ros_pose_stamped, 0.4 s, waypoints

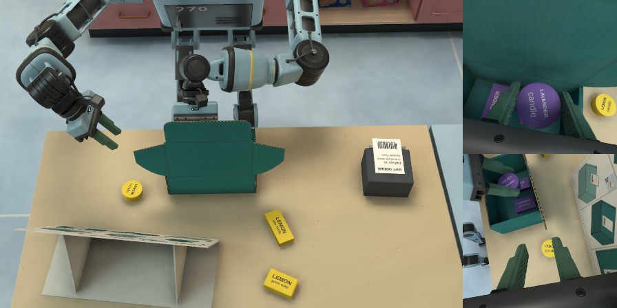R 650 -221 240, 5 55 -83, 100 -8 1, 34. L 615 -25 140, 70 1 -71, 1 -100 0, 54. Base. Camera 1541 74 1427, -58 -1 -82, 1 100 -1
right_pose: {position: {x: 0.6499, y: -0.2207, z: 0.2405}, orientation: {x: -0.701, y: -0.651, z: -0.215, w: 0.194}}
right_gripper: {position: 0.0341}
left_pose: {position: {x: 0.6148, y: -0.0251, z: 0.1404}, orientation: {x: -0.925, y: -0.006, z: -0.379, w: 0.001}}
left_gripper: {position: 0.0543}
base: {forward: 0.0000, left: 0.0000, turn_left: 0.000}

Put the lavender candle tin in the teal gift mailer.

right_pose: {position: {x: 0.6662, y: -0.2118, z: 0.2459}, orientation: {x: -0.681, y: -0.675, z: -0.207, w: 0.197}}
left_pose: {position: {x: 0.6142, y: -0.0248, z: 0.1406}, orientation: {x: -0.925, y: -0.006, z: -0.379, w: 0.000}}
left_gripper: {position: 0.0459}
base: {forward: 0.0000, left: 0.0002, turn_left: 0.000}
